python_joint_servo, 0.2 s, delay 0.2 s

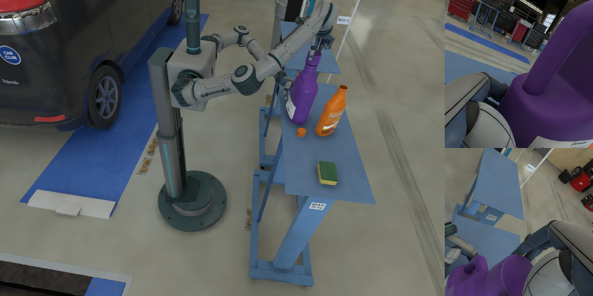R joints 117 16 106 52 -32 -109 14, 572 6 1320, 0 -1 -100, 38 93 0, 50, tips 17 10 123, 25 74 123, 7 75 123, -8 29 64, -17 31 57. L joints 79 68 91 124 -144 -26 137, 558 49 1061, 20 -89 -40, -98 -22 0, 79, tips 16 -4 123, 21 -99 120, 4 -97 123, -12 -95 120, -28 -103 97. Torso joints 833. Camera 373 -1104 1845, -10 68 -73, 98 19 4
right.servo_j([2.038, 0.284, 1.851, 0.916, -0.561, -1.900, 0.243])
right.gripper.move(0.050)
right.move_thumb(0.017, 0.010, 0.123)
right.move_index(0.025, 0.074, 0.123)
right.move_middle(0.007, 0.075, 0.123)
right.move_ring(-0.008, 0.029, 0.064)
right.move_little(-0.017, 0.031, 0.057)
left.servo_j([1.378, 1.186, 1.586, 2.157, -2.516, -0.447, 2.395])
left.gripper.move(0.079)
left.move_thumb(0.016, -0.004, 0.123)
left.move_index(0.021, -0.099, 0.120)
left.move_middle(0.004, -0.097, 0.123)
left.move_ring(-0.012, -0.095, 0.120)
left.move_little(-0.028, -0.103, 0.097)
torso.move(0.833)

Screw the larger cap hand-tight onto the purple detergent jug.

right.servo_j([2.035, 0.290, 1.850, 0.927, -0.561, -1.896, 0.244])
right.gripper.move(0.034)
right.move_thumb(0.017, 0.033, 0.118)
right.move_index(0.023, 0.059, 0.120)
right.move_middle(0.006, 0.060, 0.119)
right.move_ring(-0.008, 0.029, 0.062)
right.move_little(-0.016, 0.031, 0.057)
left.servo_j([1.381, 1.182, 1.583, 2.159, -2.512, -0.443, 2.389])
left.gripper.move(0.064)
left.move_thumb(0.015, -0.047, 0.113)
left.move_index(0.020, -0.079, 0.123)
left.move_middle(0.004, -0.080, 0.123)
left.move_ring(-0.012, -0.088, 0.120)
